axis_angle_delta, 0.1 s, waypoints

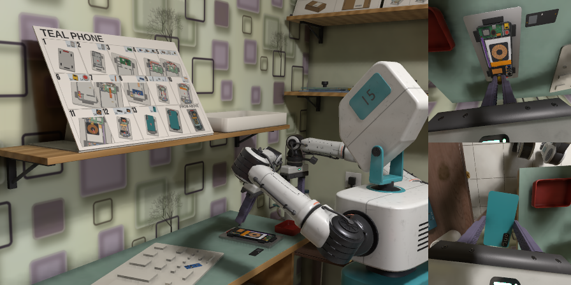R 611 -271 55, 0 0 -100, -3 100 0, 78. L 585 53 63, 41 13 -90, -32 95 0, 12. Base. Camera -555 1161 541, 75 -65 -13, -65 -76 1

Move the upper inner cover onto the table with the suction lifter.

right position: -0.1 0.0 0.1; gripper: 6.9
left position: 0.4 -0.3 -0.2; rotation: 0.07 -0.93 -0.37 0.6; gripper: 0.0
base: 0.0 0.0 0.0
